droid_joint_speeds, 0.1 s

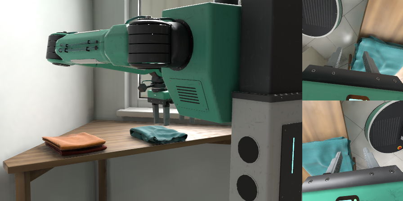R joints 88 50 -100 128 82 -78 -11, 435 -175 97, 0 7 -100, -100 1 0, 55. L joints 89 14 -100 112 85 -77 8, 434 -49 97, 0 -7 -100, 100 0 0, 55. Torso joints 538. Base. Camera -726 777 347, 83 -55 -12, -56 -83 1

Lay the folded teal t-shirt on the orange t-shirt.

[0.07, -0.06, 0.11, -0.32, 0.21, -0.08, -0.28, 0.47, 0.05, 0.02, 0.10, -0.27, 0.16, -0.08, -0.31, 0.47, -0.001, 0.000, 0.000, 0.00]
